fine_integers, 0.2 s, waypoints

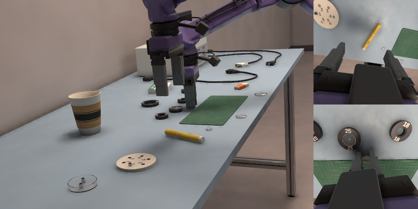R 600 -33 17, -1 0 -100, 18 -98 0, 19. L 538 253 145, 0 0 -100, 0 -100 0, 94. Camera 122 1191 380, 42 -87 -26, -91 -41 -10
60027,-3307,1666,31272,2777,-129,1887,53791,25262,14511,-31415,-12,7,9400

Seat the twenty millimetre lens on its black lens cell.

60114,-3203,1919,31275,2775,-119,0,53772,25261,14530,-31411,-12,4,9400
